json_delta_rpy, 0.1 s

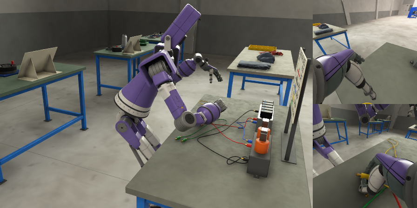R 308 -22 -4, -45 -9 -89, -18 98 0, 6, tips 18 29 106, 19 56 108, 6 43 74, -10 40 66. L 438 412 179, 35 -35 -87, -71 -70 0, 96, tips 15 12 123, 21 -106 124, 4 -106 125, -13 -107 122. Base. Camera 250 -1674 739, -12 93 -35, 99 14 3

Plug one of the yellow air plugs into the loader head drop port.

{"right": {"position": {"x": -0.1, "y": 0.3, "z": 1.2}, "grip": 0.01, "thumb": {"thumb_x": 0.3, "thumb_y": 5.2, "thumb_z": -2.7}, "index": {"index_x": 0.7, "index_y": -4.2, "index_z": -3.2}}}
